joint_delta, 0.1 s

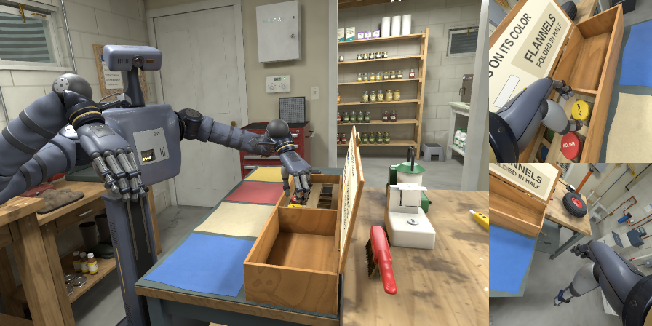R joints 65 65 -28 122 -108 104 -138, 469 -318 247, 0 0 -100, 100 0 0, 96, tips 15 -12 123, 21 106 124, 4 106 125, -13 107 122, -28 104 102. L joints 59 42 -49 104 56 -78 22, 585 168 89, 0 0 -100, -90 43 0, 53, tips 16 -13 125, 25 -81 125, 7 -81 125, -10 -43 56, -22 -42 51. Torso joints 672. Base. Camera 1039 -618 432, -61 75 -25, 78 62 -7

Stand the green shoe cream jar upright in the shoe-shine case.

R501499500501500501501500 L518523520517529469503500t500500500i499500500m500500500r500502505l500502505 B500500500
